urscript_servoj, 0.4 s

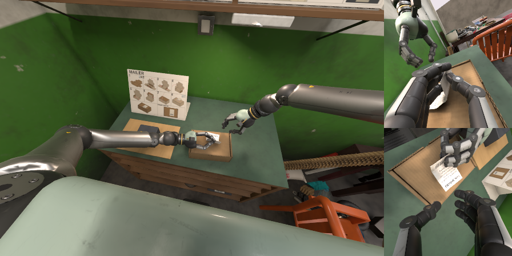R joints 98 38 -122 93 -36 22 91, 565 -102 961, -1 52 -86, 50 74 44, 26, tips 0 -23 144, 23 21 147, 0 21 146, -23 22 146. L joints 48 45 -96 96 9 27 107, 483 -20 929, 20 -97 -12, -85 -11 -52, 0, tips 0 5 144, 23 -3 145, 0 -9 148, -23 -2 146. Torso joints 815. Base. Head 11 54. Camera 127 15 1531, 57 12 -82, 20 -98 0
servoj([1.7172, 0.6615, -2.1260, 1.6313, -0.6332, 0.3881, 1.5947]) # right
rq_move(202) # right
set_thumb([0.000, -0.023, 0.144]) # right
set_index([0.023, 0.021, 0.147]) # right
set_middle([0.000, 0.021, 0.146]) # right
set_ring([-0.023, 0.022, 0.146]) # right
servoj([0.8312, 0.7921, -1.6754, 1.6678, 0.1492, 0.4676, 1.8710]) # left
rq_move(255) # left
set_thumb([0.000, 0.005, 0.144]) # left
set_index([0.023, -0.003, 0.145]) # left
set_middle([0.000, -0.009, 0.148]) # left
set_ring([-0.023, -0.002, 0.146]) # left
set_torso([0.815])
set_base([0.000, 0.000, 0.0000])
set_head([0.2001, 0.9490])

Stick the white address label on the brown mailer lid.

servoj([1.7161, 0.6605, -2.1263, 1.6295, -0.6326, 0.3882, 1.5942]) # right
set_ring([-0.023, 0.021, 0.146]) # right
servoj([0.8004, 0.7895, -1.6705, 1.7027, 0.1939, 0.3870, 1.8653]) # left
set_thumb([0.000, 0.001, 0.142]) # left
set_middle([0.000, -0.003, 0.145]) # left
set_ring([-0.023, 0.000, 0.145]) # left
set_base([0.000, 0.000, 0.0001])
